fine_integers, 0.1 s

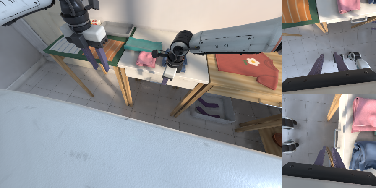R 507 -34 828, 17 3 -98, 98 -13 17, 28. L 400 273 962, 0 0 -100, 0 -100 0, 45. Base. Head 14 60. Camera 134 16 1274, 48 12 -87, 25 -97 0
50699,-3370,82837,22824,20116,2278,2821,40015,27283,96185,31408,-54,8,4481,0,0,0,2512,10510

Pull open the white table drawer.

52233,-2241,80834,22108,20398,2455,2821,39995,27223,96162,31431,-41,17,4481,17,-2,1,2487,10485
